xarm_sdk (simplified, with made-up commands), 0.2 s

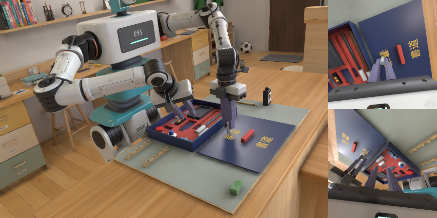R 451 -113 134, -11 60 -80, -86 -46 -23, 33. L 539 17 52, 0 0 -100, 98 -19 0, 16. Base. Camera 1000 -792 554, -64 66 -41, 75 65 -14
right.set_servo_cartesian([451.3, -113.0, 133.8, -163.7, 34.0, -52.3])
right.set_gripper_position(219)
left.set_servo_cartesian([538.8, 17.2, 51.8, 179.9, -0.1, 79.2])
left.set_gripper_position(109)
base.move(0.0, 0.0, 0.0)

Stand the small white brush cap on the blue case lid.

right.set_servo_cartesian([451.6, -113.0, 133.7, -163.7, 34.0, -52.3])
left.set_servo_cartesian([538.9, 17.3, 51.1, 179.9, -0.1, 79.2])
left.set_gripper_position(205)
base.move(0.0, -0.1, 0.0)
